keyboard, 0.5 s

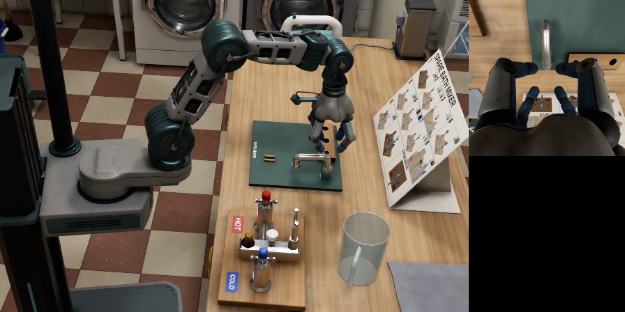R 294 1081 1400, 7 100 0, 75 -5 66, 52, tips 0 -36 157, 35 0 157, 0 35 157, -36 0 157. Base. Camera 1221, 2 63 77, 100 -3 0

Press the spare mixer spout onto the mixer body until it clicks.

> d2 f15 w3 j1
